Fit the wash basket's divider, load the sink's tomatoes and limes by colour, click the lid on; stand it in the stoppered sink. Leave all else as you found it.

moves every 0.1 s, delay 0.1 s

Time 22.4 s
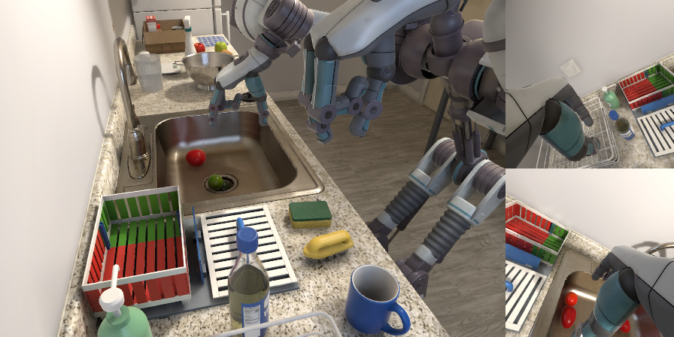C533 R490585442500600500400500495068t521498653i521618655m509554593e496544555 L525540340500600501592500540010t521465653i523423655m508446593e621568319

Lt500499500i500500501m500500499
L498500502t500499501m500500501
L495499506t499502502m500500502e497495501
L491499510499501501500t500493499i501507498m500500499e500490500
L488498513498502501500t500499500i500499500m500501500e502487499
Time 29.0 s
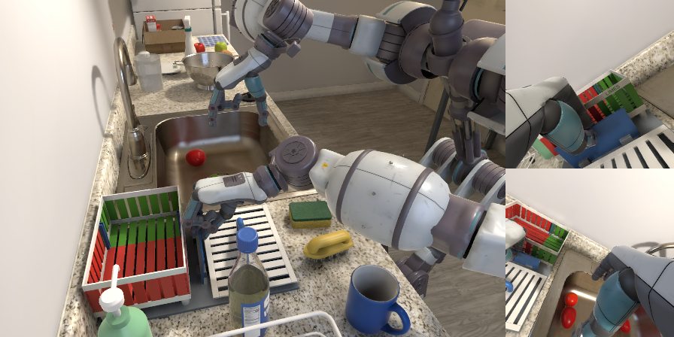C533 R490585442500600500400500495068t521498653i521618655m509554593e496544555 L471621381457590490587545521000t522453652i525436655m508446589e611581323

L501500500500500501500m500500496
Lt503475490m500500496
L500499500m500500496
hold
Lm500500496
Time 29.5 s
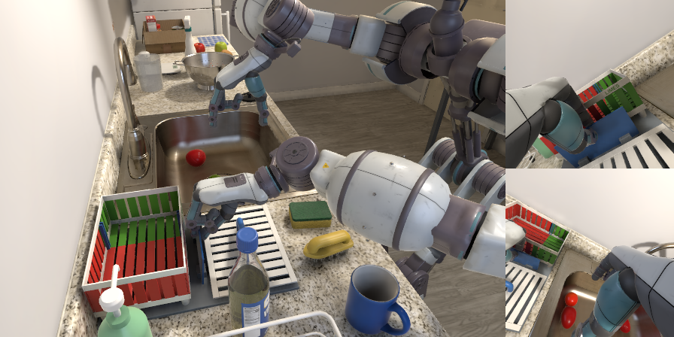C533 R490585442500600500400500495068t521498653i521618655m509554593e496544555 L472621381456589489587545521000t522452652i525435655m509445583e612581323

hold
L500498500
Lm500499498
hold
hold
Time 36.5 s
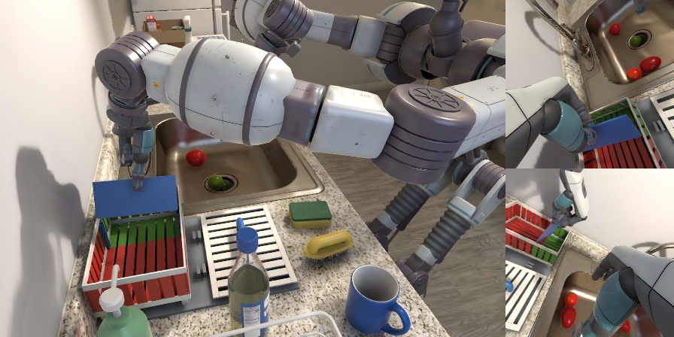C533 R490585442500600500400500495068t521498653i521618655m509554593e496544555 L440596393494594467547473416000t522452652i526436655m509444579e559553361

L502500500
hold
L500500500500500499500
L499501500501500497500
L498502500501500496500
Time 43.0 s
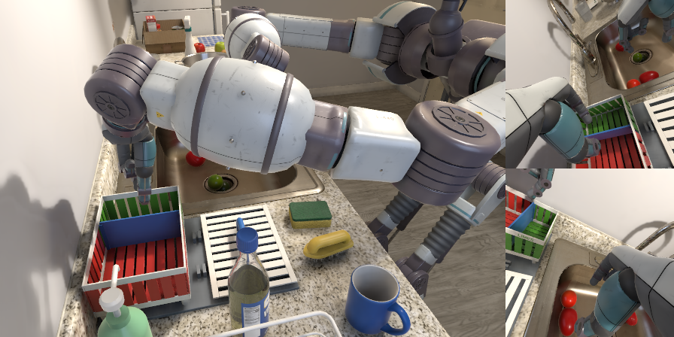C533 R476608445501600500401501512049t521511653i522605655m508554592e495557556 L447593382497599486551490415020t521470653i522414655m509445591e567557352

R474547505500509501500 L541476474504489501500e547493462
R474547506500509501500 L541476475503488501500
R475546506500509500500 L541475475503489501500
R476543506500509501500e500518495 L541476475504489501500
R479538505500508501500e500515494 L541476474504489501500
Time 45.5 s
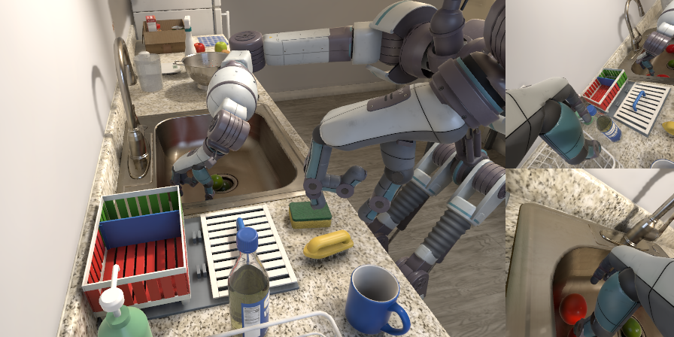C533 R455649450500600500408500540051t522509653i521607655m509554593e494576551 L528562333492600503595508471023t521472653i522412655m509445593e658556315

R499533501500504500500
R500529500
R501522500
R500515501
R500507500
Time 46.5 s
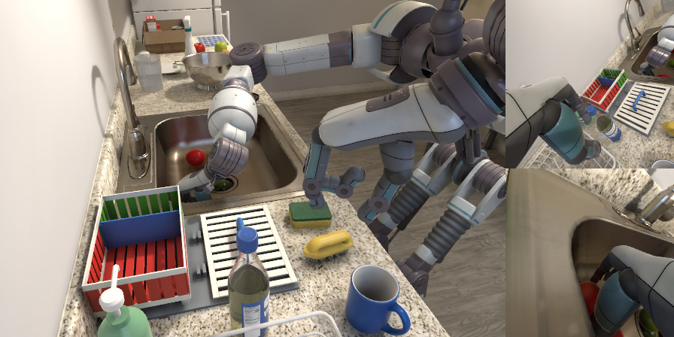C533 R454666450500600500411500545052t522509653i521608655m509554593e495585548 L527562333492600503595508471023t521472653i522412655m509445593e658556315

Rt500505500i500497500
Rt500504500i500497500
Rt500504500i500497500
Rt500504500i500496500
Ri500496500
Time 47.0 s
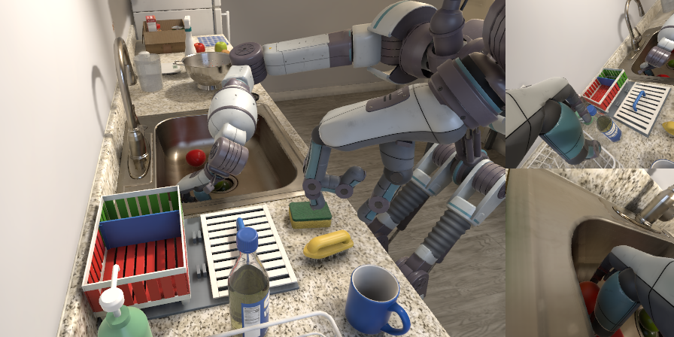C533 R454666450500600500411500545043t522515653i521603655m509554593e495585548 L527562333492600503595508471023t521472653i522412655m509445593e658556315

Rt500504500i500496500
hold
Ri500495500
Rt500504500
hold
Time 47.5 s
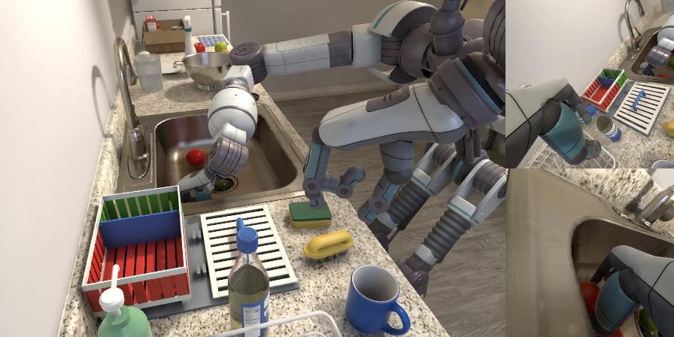C533 R454666450500600500411500545041t522516653i521600655m509554593e495585548 L527562333492600503595508471023t521472653i522412655m509445593e658556315

Rt500502500i501498500
Rt500506499i501494499m500500497
Rt500508499i501492499m500499496
hold
Rt500509500i501492500m500500496
Rm500500496
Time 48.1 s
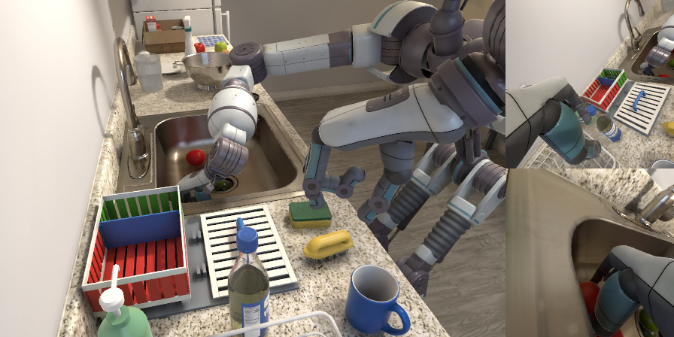C533 R454666450500600500411500545040t522517653i522600654m509554589e495585548 L527562333492600503595508471023t521472653i522412655m509445593e658556315

Rm500500496
Rm500500496
R500499500m500500496
R500494500m500500496
R500488500m500500496
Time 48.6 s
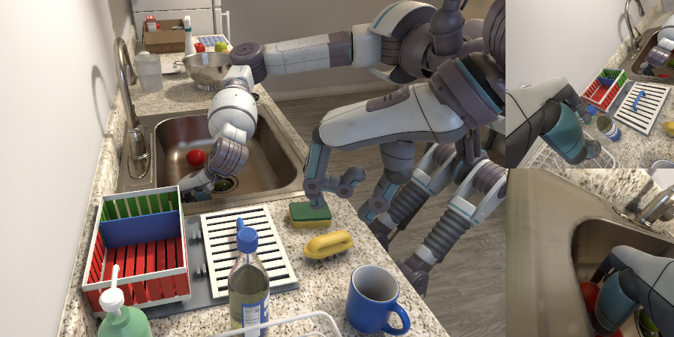C533 R454666450500600500411500545039t521517654i522600655m509554583e495585548 L527562333492600503595508471023t521472653i522412655m509445593e658556315

R500479499m500501497
R500471498
R500464495500501500500m500502499
R500461492
R499457487t501508499
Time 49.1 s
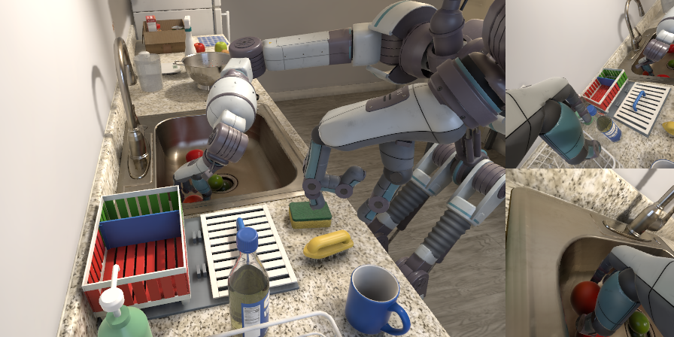C533 R454652449500600500411500546040t521517654i522600655m509556579e494577548 L527562333492600503595508471023t521472653i522412655m509445593e658556315

R499452484501501499500
R499450483
R500451483
R500451483e498466484
R500451482501501500500e500447481 L500500501
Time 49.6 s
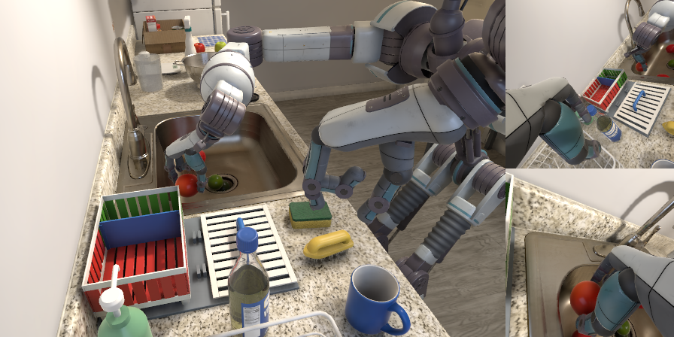C533 R454626441501600500411500546040t521517653i522600655m509556579e492564540 L527562333492600503595508471023t521472653i522412655m509445593e658556315

R499451480e502444475
R499453476501501499500e505448474
R500458472e506458469 Le501499499
R499459466500501500500e509459463
R500469462e510469459
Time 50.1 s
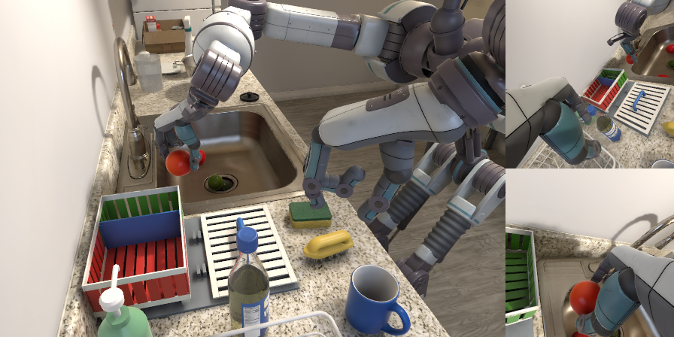C533 R454602428502600502412501548040t521518653i522600655m509556579e495538524 L527562333492600503595508471023t521472653i522412655m509445593e658556315

R499473456500501500500 Le502499499
R499483452501501499500
R499489450
R500499449500501500500
R499504449500501501500
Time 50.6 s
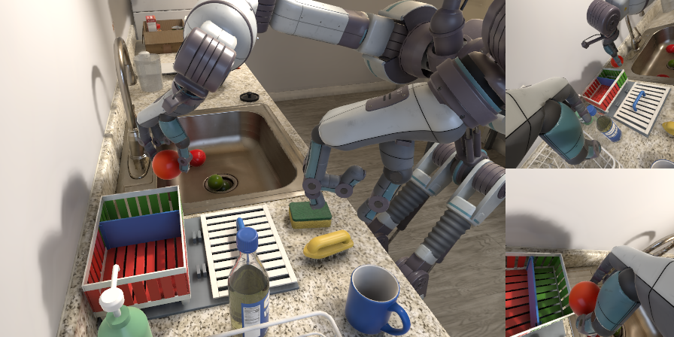C533 R453591403503600503413501550040t521518653i522600655m509556579e501533497 L527563333492600503595508471023t521472653i522412655m509445593e658555315

R499508450500501501500
R499510451i500491499
R500511455500500501500e521521450
R500510461500500501500
R499509473500501501500t500509499
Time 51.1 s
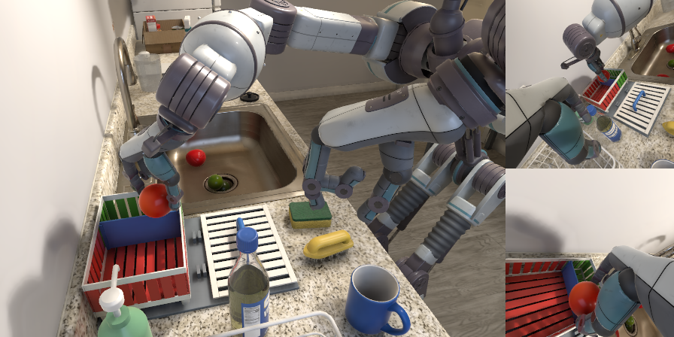C533 R452594379504600503414501551040t522517653i521599655m509556579e510540473 L527562333492600502595508471023t521472653i522412655m509445593e658556315

R499503484
R500502494
hold
hold
hold
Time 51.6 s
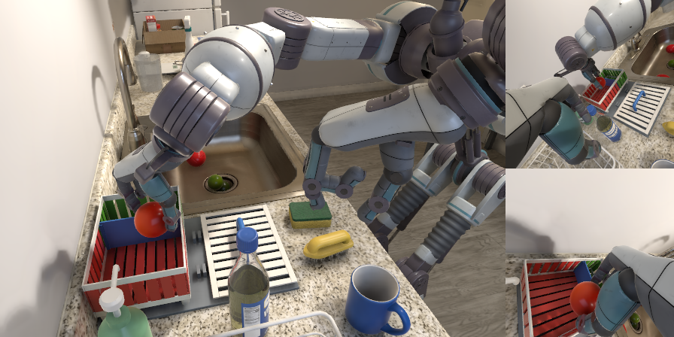C533 R452597371503600503414501552040t521517653i521599655m509556579e516544462 L527562333492600503595508471023t521472653i522412655m509445593e658556315

hold
hold
R497503501499499499500
R493509502499498498500
R492519503499498498500e494517505
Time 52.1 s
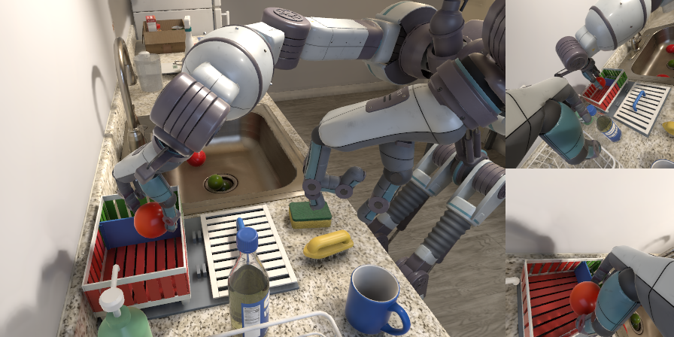C533 R451598371503600503414502551040t521517653i521599655m509556579e515545463 L528562333492600503595508471023t521472653i522412655m509445593e658556315

R494527502499498498500e492525505
R497532501e494523504
R500533500e497517502
R501523499e498512501
R502520500e499512500
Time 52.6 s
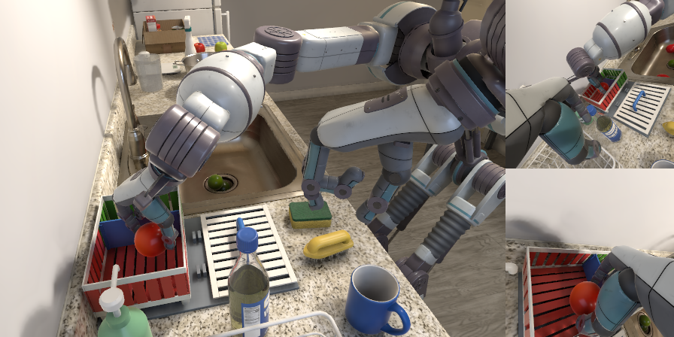C533 R449612372506600502413504549040t521517653i521599655m509556579e513555464 L527562333492600503595508471023t521472653i522412655m509445593e658556315

R501514500e499509500
R499508500e500503501
Rt500505500i501495500m500499503
R500501500t500499500i501500500m500498509
Rt500496500i500503500m500500510
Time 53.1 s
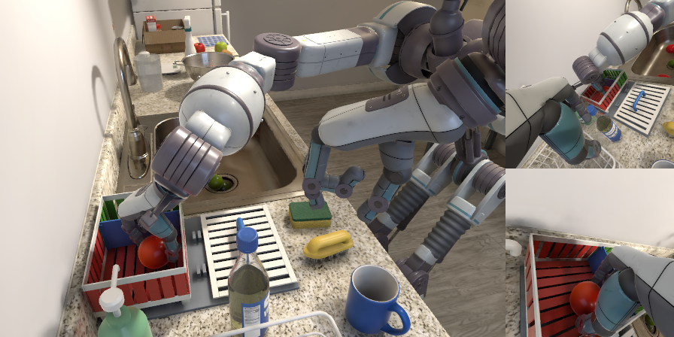C533 R449619372506600502413504549040t521517653i521600655m509556580e513558464 L527562333492600503595508471023t521472653i522412655m509445593e658556315

Rt500496500i500503500m500498510
Rt500497500i500503500m500500507
hold
Ri500501500
hold
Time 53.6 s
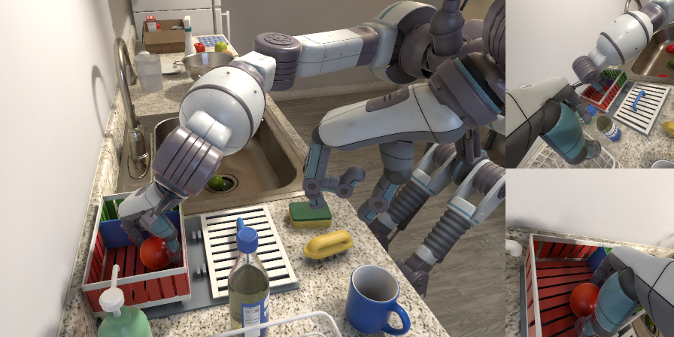C533 R449618372506600502413504549046t521513653i521603655m509554593e513558464 L527562333492600503595508471023t521472653i522412655m509445593e658556315

hold
R500494500
R500486500
R500474500
R500465501t500502500i500498500
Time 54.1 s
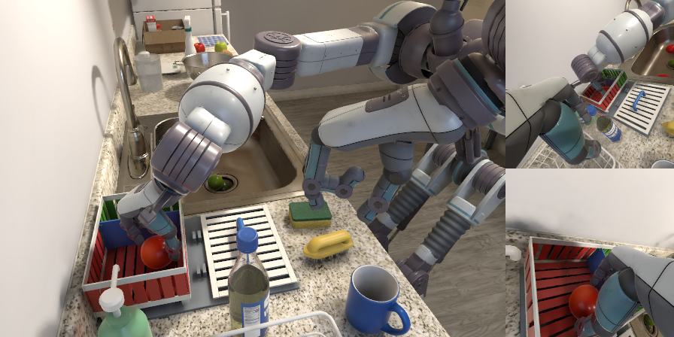C533 R449615372506600502413504549046t521512653i521603655m509554593e513555464 L527562333492600503595508471023t521472653i522412655m509445593e658556315

R501460508500498500500
R502462518500497500500t501506500i501494500m500500497
R502469532499495500500t501500500i500499500m500500499
R503477544499493500500t500504500i500496500
R504483552500492500500t500499500i500501500m500500502
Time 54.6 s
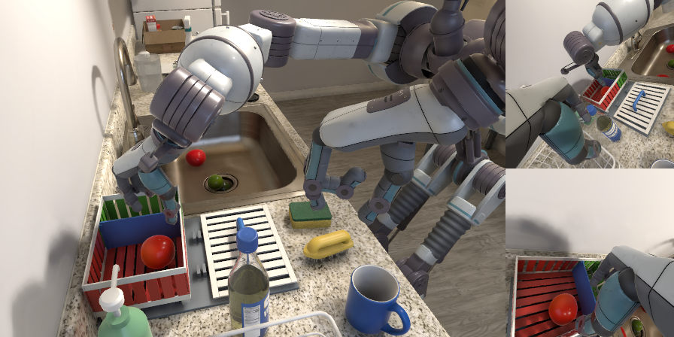C533 R451597379505600502411503545041t522516653i522599655m509554591e508545475 L528562333492600503595508471023t521472653i522412655m509445593e658556315

R505485554500491500500i500501500
R506491554500490499500m500500501
R507498554500490499500
R506508553500491499500
R505516552500491499500
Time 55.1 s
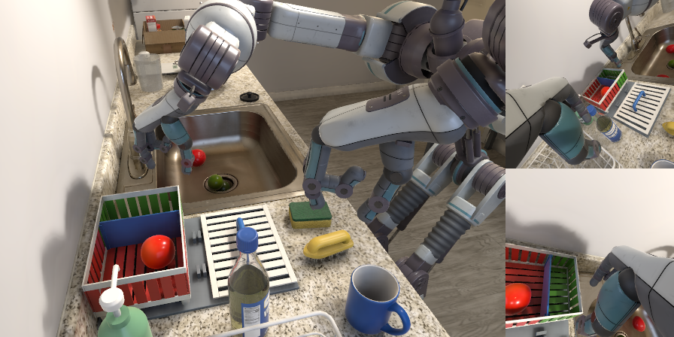C533 R454592410503600502404502527042t522515653i522600655m509554593e495539518 L528562333492600503595508471023t521472653i522412655m509445593e658556315

R505524550500491499500
R506529547499491499500
R505532545500491500500
R505532544500491500500
R505532544500492500500
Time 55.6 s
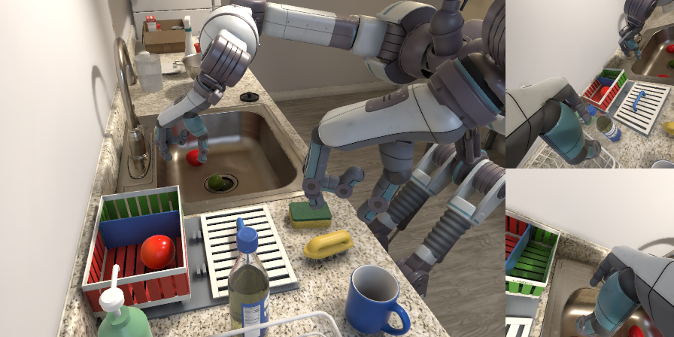C533 R458606436502600502401502510042t522515653i522600655m509554593e494547549 L527562333492600503595508471023t521472653i522412655m509445593e658556315

R505532545500492500500
R505532545499492500500
R505532544499491500500
R505532544500491500500 L500500500
R506532545500492499500
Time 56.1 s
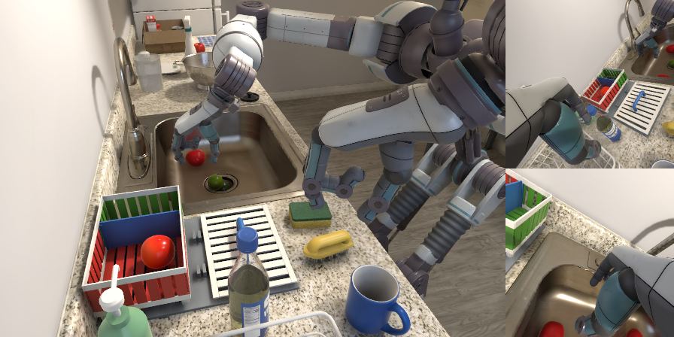C533 R461623459501600501400501494042t522515653i522600655m509554593e501557577 L527562333492600503595508471023t521472653i522412655m509445593e658556315

R505531544499492500500e522513548
R505532545499491500500e525512547
R505532545500491500500e527513546
R505531544500492500500e528512543
R505530541499493500500e528510539
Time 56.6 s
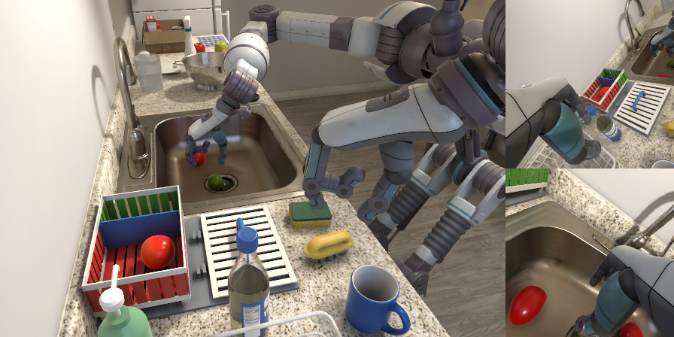C533 R463639481500600501402501480042t522515653i522600655m509554593e512563597 L527562333492600503595508471023t521472653i522412655m509445593e658556315

R505526536499493500500
R503518526500495500500
R502511515500497500500
R501505506
R500502502
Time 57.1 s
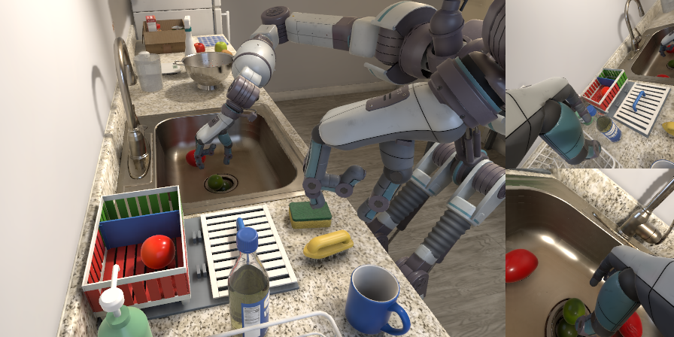C533 R466651497500600500405500469042t522515653i522600655m509554593e523567612 L527562333492600503595508471023t521472653i522412655m509445593e658556315

hold
hold
R500505500t500499500i500501500
R500511499
R500521499
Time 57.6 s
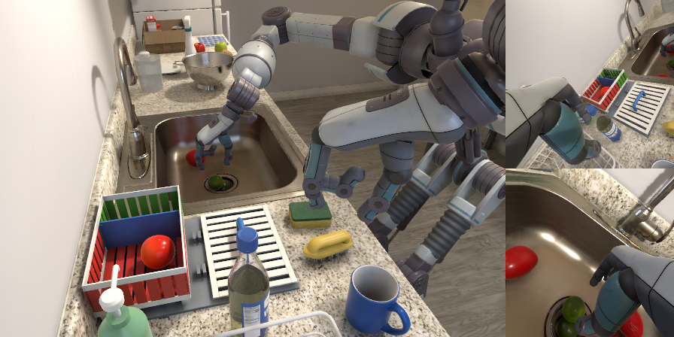C533 R466653497500600500405500469043t522515653i522601655m509554593e523568612 L527562333492600503595508471023t521472653i522412655m509445593e658556315

R500528499
R500530500
R500526499
R500519500e496503495
R501513500e498502498
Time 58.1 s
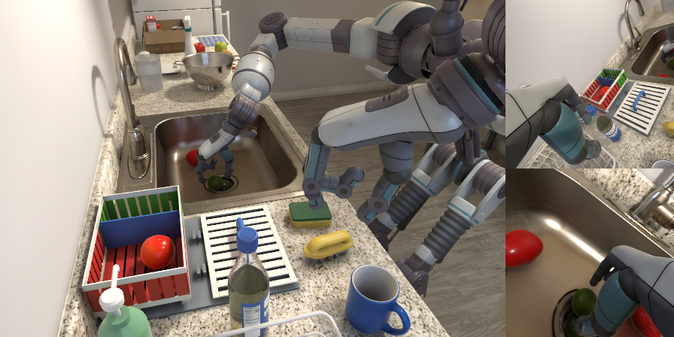C533 R466667497500600500405501469043t522514653i522601655m509554593e521572609 L527562333492600503595508471023t521472653i522412655m509445593e658556315

R500506500e499501499
hold
hold
Rt500502500i500498500
Rt500505500i500495500
hold
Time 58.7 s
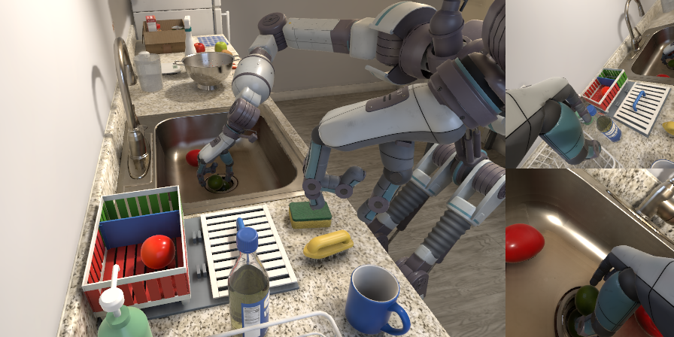C533 R466668497500600500405500469042t522515653i522600655m509554593e521572609 L527562333492600503595508471023t521472653i522412655m509445593e658556315

Rt500504500i500495500
Rt500504500i500495500
Ri500495500
Rt499504500i500495500
Rt500499500i500499500
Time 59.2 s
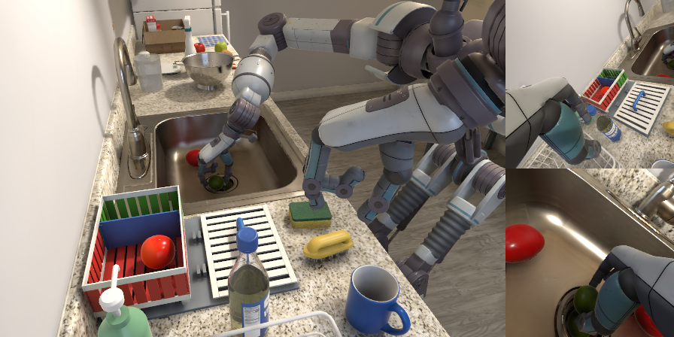C533 R466668497500600500405500469033t522521653i522594655m509554593e521572609 L527562333492600503595508471023t521472653i522412655m509445593e658556315

Rt500504499i500495499m500500499
Rt501508499i501492499m500499496
Rt500511498i501489498
Rm500500496
Rt500511499i501489499m500500496
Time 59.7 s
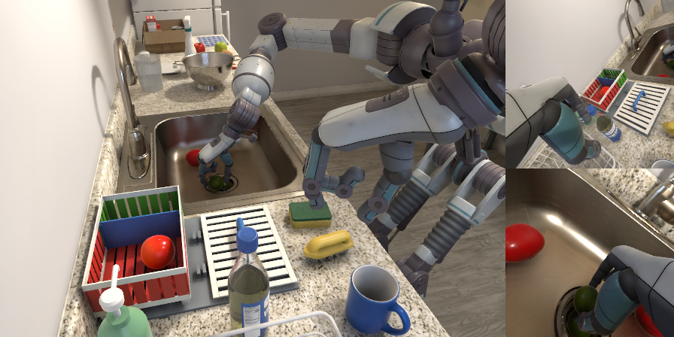C533 R466669497500600500405500469030t522522653i522592654m509554590e521572609 L527562333492600503595508471023t521472653i522412655m509445593e658556315

Rm500500496
Rt501510499m500500496
R500499500m500500496
R500494500
R500486500m500500496
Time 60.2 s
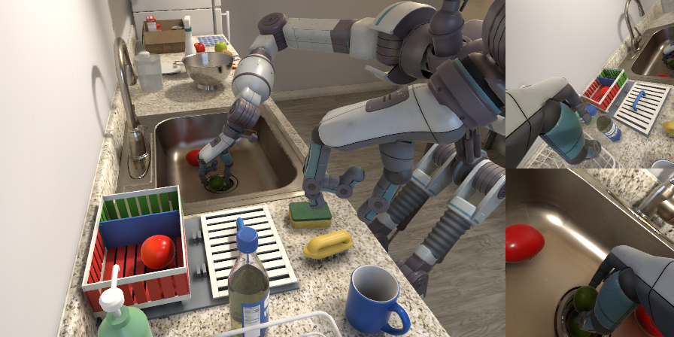C533 R466668497500600500405500469029t522523653i522591655m509554583e521572609 L527562333492600503595508471023t521472653i522412655m509445593e658556315

R499477498
R498470494
R495465484500500501500m500501498
R492465474
R489465466501499502500e480487475
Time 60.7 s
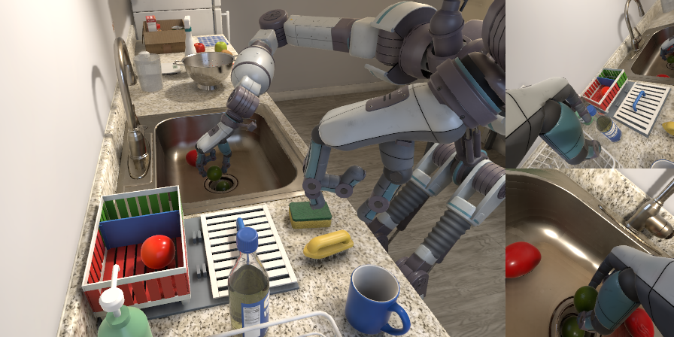C533 R464654493499600500405499469030t522523653i522591655m509555580e519568607 L528562333492600502595508471023t521472653i522412655m509445593e658556315

R487465462501499502500e478486471
R487464460500499502500e478487467
R487464460500500502500e479487467
R488465460501500503500e479485464
R488464460501499503500e481484464
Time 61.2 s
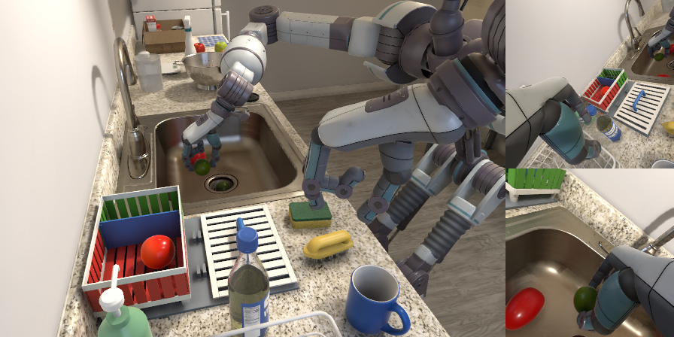C533 R457635472496600501405496468030t522523653i522591655m509555579e507560590 L527562333492600503595508471023t521472653i522412655m509445593e658556315

R487464460500499503500e483485464
R487464460500500503500e485484465 Le502499500
R488466461500500502500e486485463
R487463460500499503500e488482463 Le502497500
R488468460
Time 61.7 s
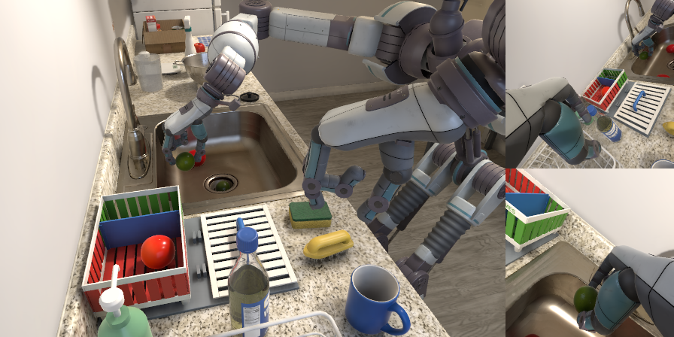C533 R450616451491600502406492467030t522523653i522591655m509555579e499552570 L527563333492600503595508471023t521472653i522412655m509445593e658556315

R487465458500499503500
R487473457501500503500
R485474455500500503500
R485479453500499503500
R485483451500499503500
